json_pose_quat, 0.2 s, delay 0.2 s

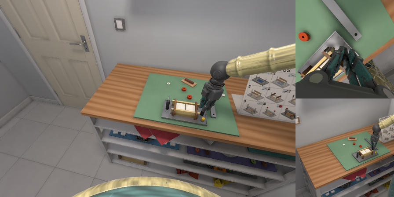R 645 -292 91, 0 0 -100, -94 -34 0, 15. Base. Camera 132 3 641, 72 3 -70, 5 -100 0
{"arm": {"position": [0.645, -0.292, 0.091], "rotation": [0.001, -0.817, 0.576, -0.001], "gripper": 0.015}, "base": [0.000, 0.000, 0.000]}

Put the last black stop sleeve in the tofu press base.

{"arm": {"position": [0.645, -0.293, 0.091], "rotation": [0.000, -0.818, 0.576, -0.002], "gripper": 0.035}}
